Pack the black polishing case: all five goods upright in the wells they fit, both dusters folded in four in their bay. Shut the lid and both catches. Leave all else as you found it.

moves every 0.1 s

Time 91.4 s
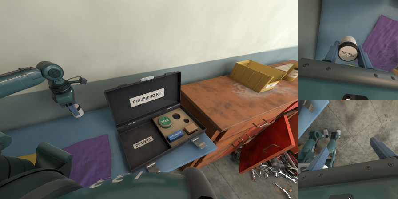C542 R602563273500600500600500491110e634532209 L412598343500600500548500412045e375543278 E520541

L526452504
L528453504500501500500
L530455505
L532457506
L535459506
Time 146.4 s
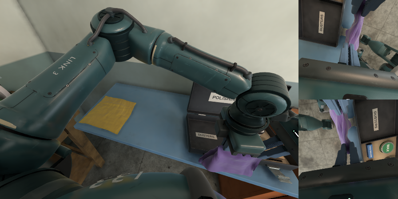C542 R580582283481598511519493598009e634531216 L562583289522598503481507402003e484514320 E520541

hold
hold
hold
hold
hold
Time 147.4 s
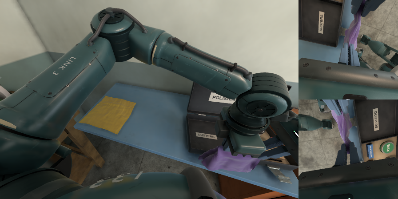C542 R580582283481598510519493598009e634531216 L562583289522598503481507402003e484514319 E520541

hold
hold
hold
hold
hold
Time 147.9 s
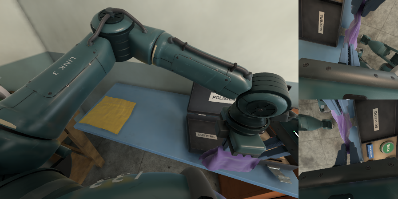C542 R580582283481598510519493598009e634531216 L562583289522598503481507402003e484514319 E520541

hold
hold
hold
hold
hold
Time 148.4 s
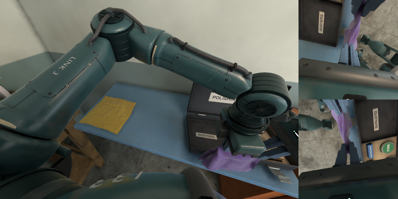C542 R580582283481598510519493598009e634531216 L562583289522598503481507402003e484514319 E520541

hold
hold
R498501500500500504500 L499497500500499504500
R497503501500500508500 L497495501500499508500
R496505501501500511500 L496493501500499511500
R493505501501499513500 L495492501501499512500
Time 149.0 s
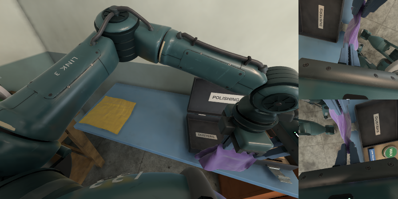C542 R579584283469595511519495598009e634533214 L560581289510599503482505402003e486513318 E520541

R491505501501499514500 L494491501501499514500
R490505502501499514500 L494491501501499515500
R489506502501500515500 L494490501501500515500
R488505502501500515500 L494490501502500515500
R487504502501499514500 L494490501501499514500
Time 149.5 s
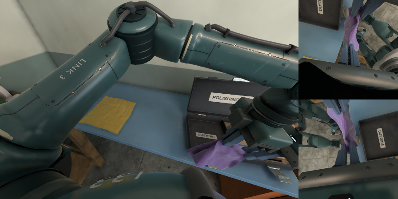C542 R573586285445583512519498598009e634537210 L557576290483598505481502402003e495512311 E520541

R487503502501499513500 L494491501501499513500e514497486
R488502502501500511500 L495493502501500511500
R490501501501500509500 L496495501501500509500
R494501501500500506500 L498497500500500506500
L499499500
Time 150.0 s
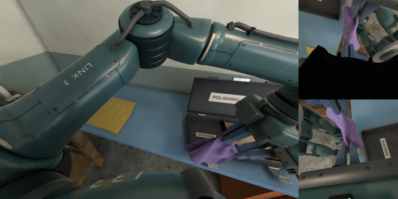C542 R568587286432572513519500598009e634539210 L555573290467594506482500402003e501512306 E520541

hold
hold
hold
R500500500500500500540
R500500500500500500540
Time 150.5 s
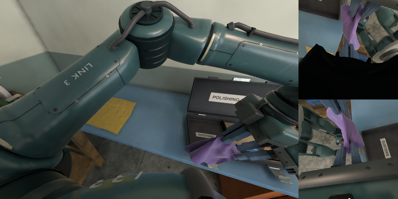C542 R568587286432572513519500598018e634539210 L555573290467594506482500402003e501512306 E520541

R500499500500500500540
R500499500500500500540
R500500500500500500540
R500500500500500500540
R500500500500500500535
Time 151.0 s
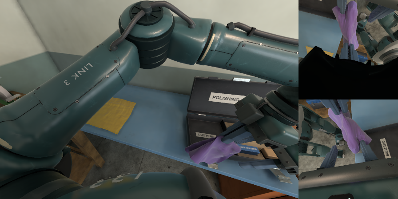C542 R568587286432572513519500598063e634539210 L555573290467594506482500402003e501512306 E520541

hold
hold
hold
hold
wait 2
R501501501501500501500
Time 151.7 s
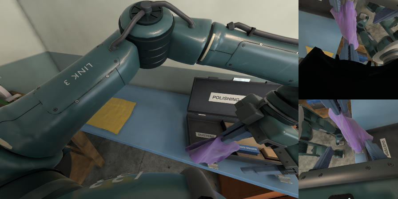C542 R568587286432572513519500598085e634539210 L555573290467594506482500402003e501512306 E520541

R502502501501500503500
R502503502501500505500
R501504502501500507500
R501504502501500507500
R502504502501500506500
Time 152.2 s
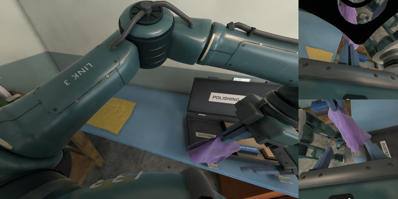C542 R569588287425565514519500598085e634540209 L555573290467594506482500402003e501512306 E520541

R502504502501500506500
R502504502502500506500
R501504502502500506500e501500501
R501503502501500506500
R501502502501500505500
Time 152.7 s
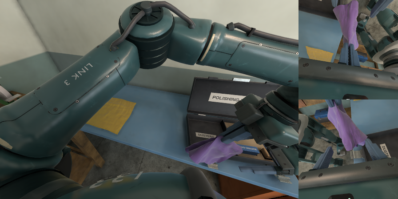C542 R570590288418555516519500598085e634542209 L555573290467594506482500402003e501512306 E520541

R501502501500500504500
R501501501500500502500
hold
hold
hold
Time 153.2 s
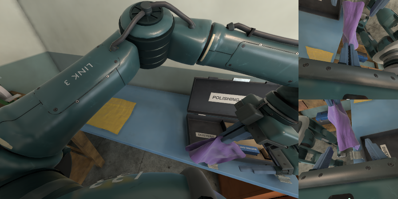C542 R570591288417553516519500598085e634542209 L555573290467594506482500402003e501512306 E520541

hold
hold
hold
hold
hold
